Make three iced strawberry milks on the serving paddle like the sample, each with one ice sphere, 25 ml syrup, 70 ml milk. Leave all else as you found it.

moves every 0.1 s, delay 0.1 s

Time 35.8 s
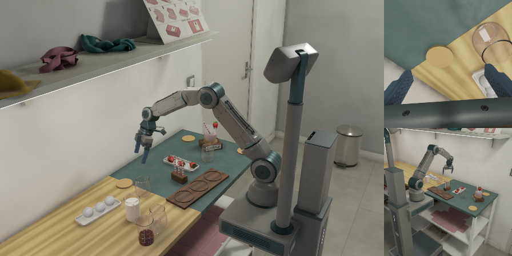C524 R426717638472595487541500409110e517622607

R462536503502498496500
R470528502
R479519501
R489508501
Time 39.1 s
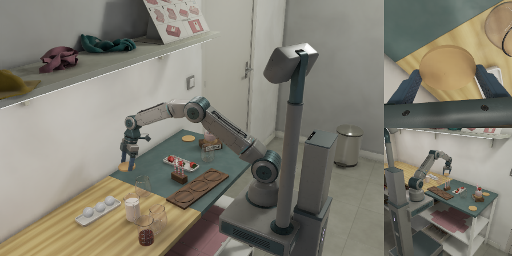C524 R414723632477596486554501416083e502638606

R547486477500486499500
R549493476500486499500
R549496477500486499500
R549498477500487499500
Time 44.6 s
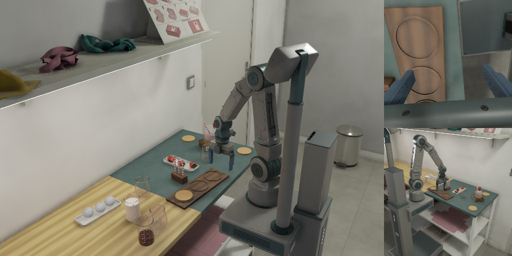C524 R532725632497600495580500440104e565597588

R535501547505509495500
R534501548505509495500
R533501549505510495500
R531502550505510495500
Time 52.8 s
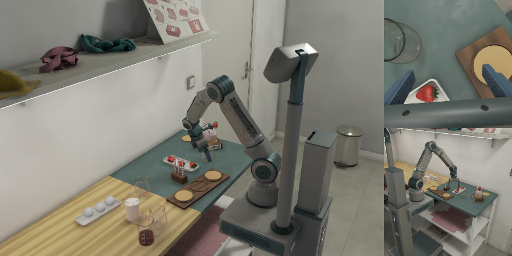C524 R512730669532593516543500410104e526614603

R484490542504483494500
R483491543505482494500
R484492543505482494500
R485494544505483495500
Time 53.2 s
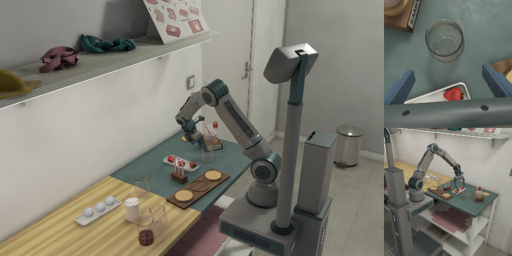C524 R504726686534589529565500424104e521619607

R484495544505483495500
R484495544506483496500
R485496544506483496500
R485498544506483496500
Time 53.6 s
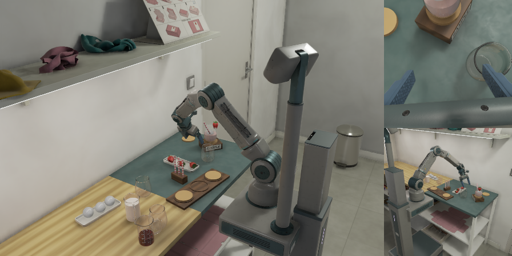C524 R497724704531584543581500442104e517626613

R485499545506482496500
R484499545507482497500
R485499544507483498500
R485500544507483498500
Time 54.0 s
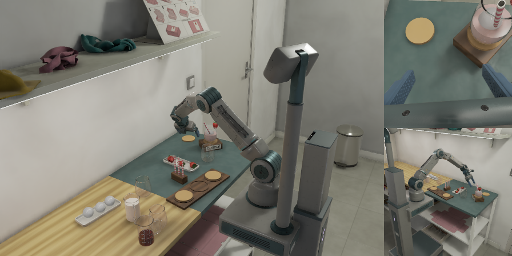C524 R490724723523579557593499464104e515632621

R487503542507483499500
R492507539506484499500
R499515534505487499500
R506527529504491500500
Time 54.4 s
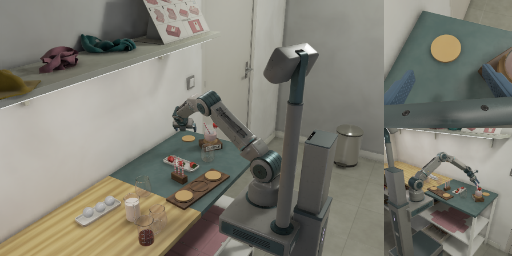C524 R485726739510573568599499486104e515640629

R508530523503494500500
R507524519
R503513512
R501506505
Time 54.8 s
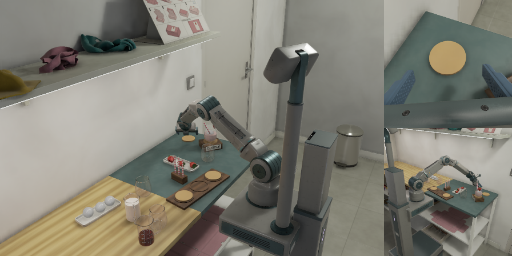C524 R488736749505571570600499493104e515648637

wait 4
R500500500
hold
R501500499
hold
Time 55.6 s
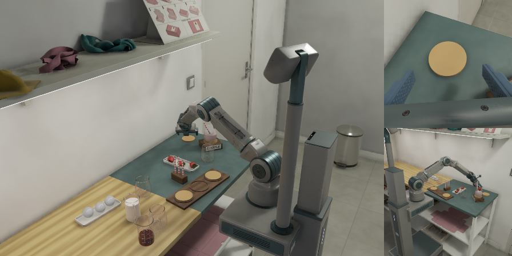C524 R488737749505571571600500493104e515650638

hold
hold
R500504505
R500508510
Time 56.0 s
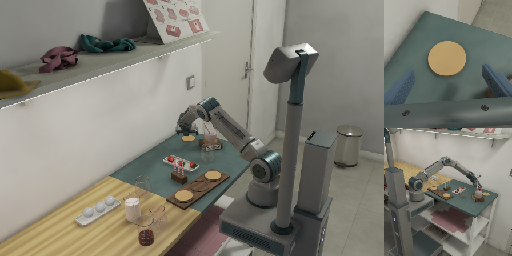C524 R488737749505571571600500493104e515650638

R501516519
R502521525
R502523525
R502521522500500501500
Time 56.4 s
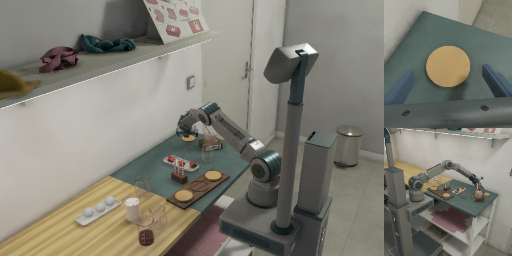C524 R488744757505571570600499493104e517658644

R501516516
R502511512
R500505506
hold
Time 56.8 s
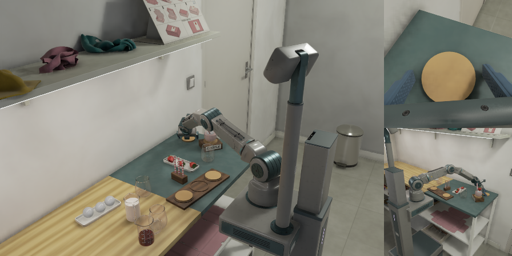C524 R488750764505571570600500493104e520669650

R500500500
hold
R500500500500500500475
hold
hold
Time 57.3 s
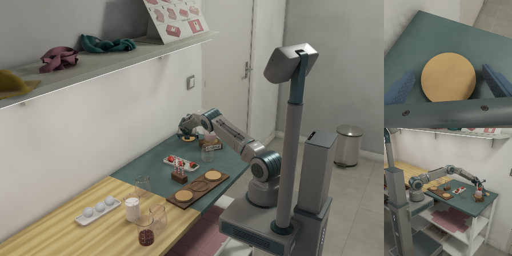C524 R488751764505571570600500493098e520670651

hold
R500498500
R500490500
R500479500
R500465500
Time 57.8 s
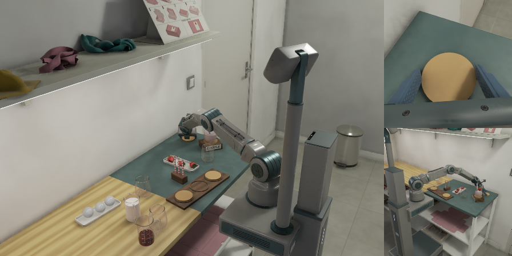C524 R488749764505571570600500493083e520669651

R500453499500501500500
R500446499500502500500
R501444499500503500500
R501445498500503500500
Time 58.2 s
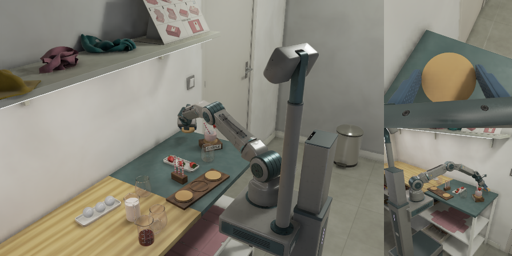C524 R488732764506571570600500492083e523659649

R501445494500504500500
R502449482500504499500
R503455471500505499500e497460472
R504465459500505500500e495456464
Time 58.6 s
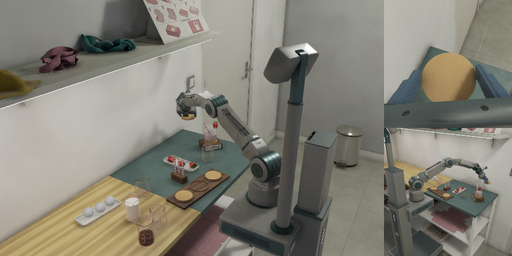C524 R489709761509571570599500487083e525647644

R503474452499505500500e496457459
R504484448499505500500
R504489446500505500500
R505495444500505500500
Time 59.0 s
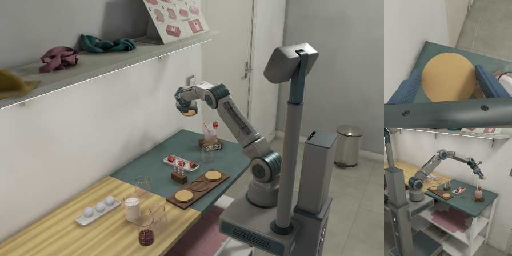C524 R491697742514571569598500480083e524629628

R504498443499505499500
R504500444499505499500
R504501444500505499500
R504501444500505500500
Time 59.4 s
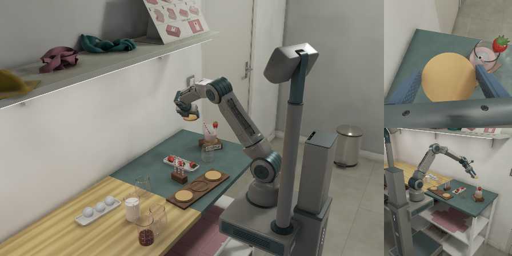C524 R493695719519571568596500474083e525617610

R504501443500505500500
R504501444499505500500
R504501444499505499500
R504501444500505499500
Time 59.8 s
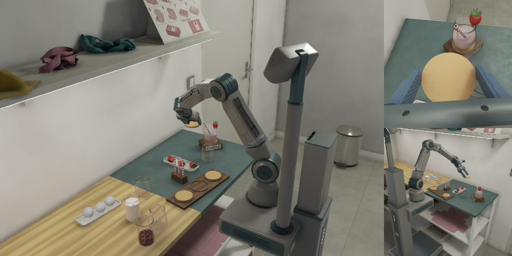C524 R496695696523571567594500467083e530610596

R504501443500505500500
R504501443500505500500
R504501444499505500500
R503502444499505499500
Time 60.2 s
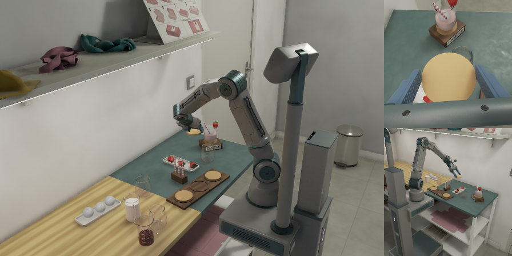C524 R498695672528571565592500461083e537604585

R503503444500505499500
R503505444500505500500
R504509444500505500500
R504516446499505500500
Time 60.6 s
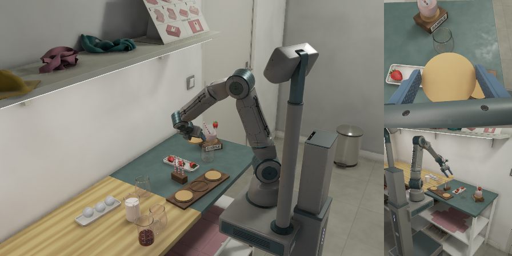C524 R501696649532570563589500455083e544601579

R503523450499505500500
R502534459500505499500e478508486
R501544470500505499500e466513486
R500552483500504500500e458518490
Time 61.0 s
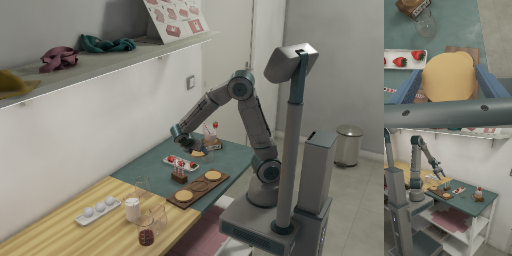C524 R503705629536570561586500449083e542602574

R500554494499503501500e455522494
R501554499499502500500
R500551500
R500541500
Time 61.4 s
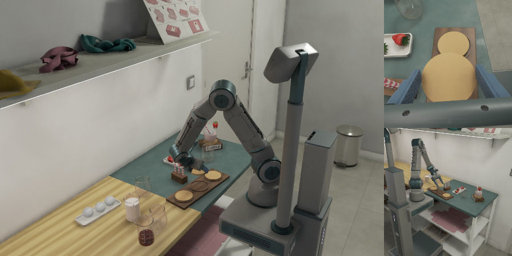C524 R504727625540570559583499444083e523611570

R500528500
R500514500
R500505500
hold
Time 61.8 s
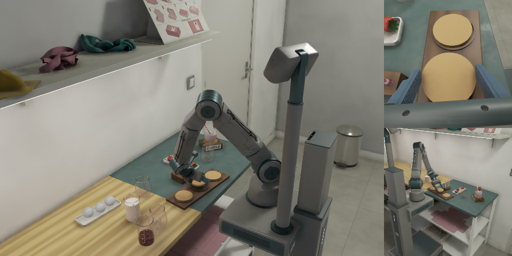C524 R504740625540570559583499444083e513619568

hold
R500506499500501501500
R500511498
R500513497
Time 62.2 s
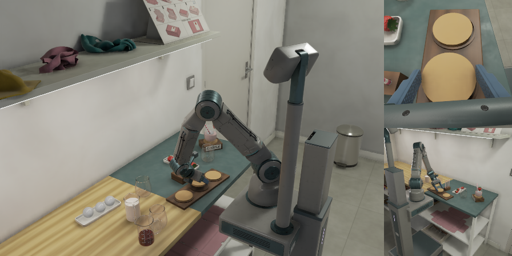C524 R504741625540571558583500444083e512619568

R500511498
hold
R500502500
hold
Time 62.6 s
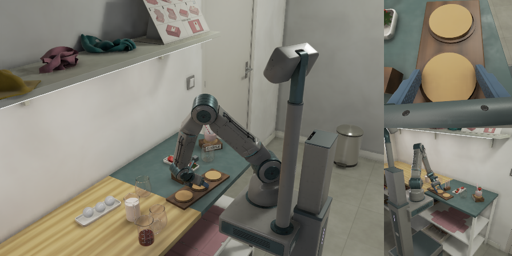C524 R504745624540571558583500444083e509623568

hold
R500500500500500500521
hold
hold
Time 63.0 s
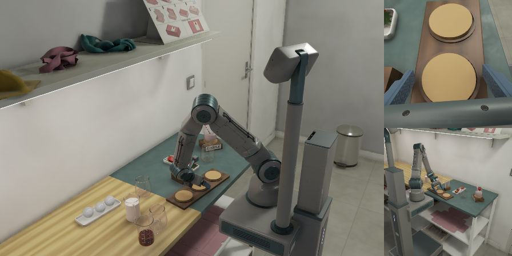C524 R504746624540571558583500444104e509622568

hold
R500495500
R500487499
R504478494499500500500
R511471485498501501500
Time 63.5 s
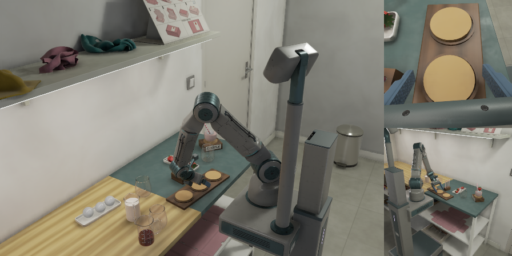C524 R504742624540571558583500444104e511621568

R507471478497502502500
R494476475496503504500
R476482478494504505500
R461484483492505505500
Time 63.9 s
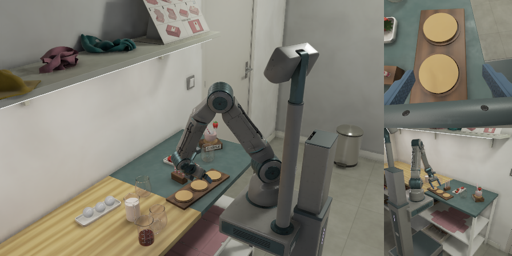C524 R504731615538575553581500441104e523611568

R451485488492506506500
R447487491492506507500
R446489493492505507500
R446490497492505507500
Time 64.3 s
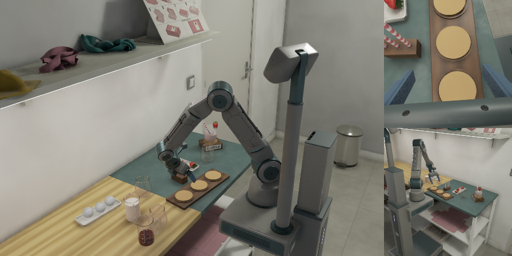C524 R484725609535584541576500435104e524611571

R445491499492505508500
R445492501492506508500
R445492502493505508500
R445493504493505508500
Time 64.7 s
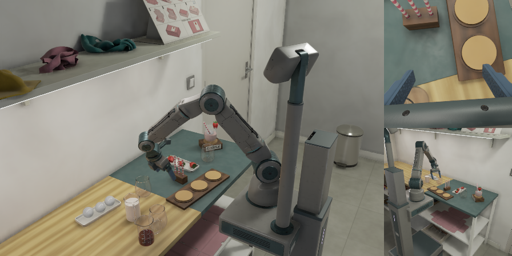C524 R461722608529591528570499429104e516616576

R446494505493505508500
R448494507494504507500e477523510
R456495506496503505500
R468496504
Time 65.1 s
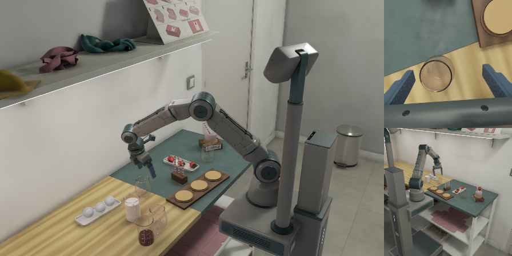C524 R439719609521596518566499425104e507624581

R481498504500501502500
hold
hold
hold
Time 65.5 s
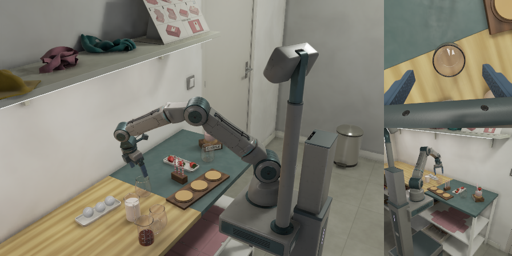C524 R432719610520597517565500424104e501630582

hold
R500508500
R501519500
R502534501
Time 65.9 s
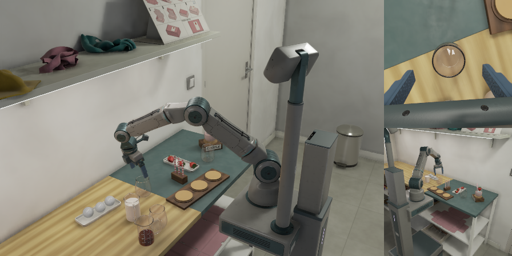C524 R432721610520597517565500424104e501630582

R503545502500499500500
R505549503
R506546504
R506534504
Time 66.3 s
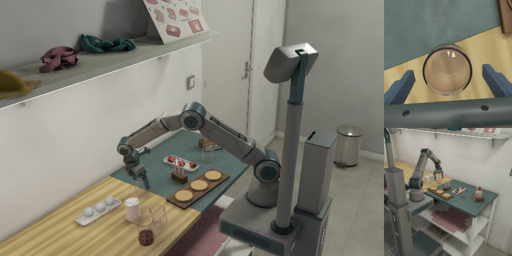C524 R434739611520597517566500425104e497636583

R504523503
R502510502
hold
hold
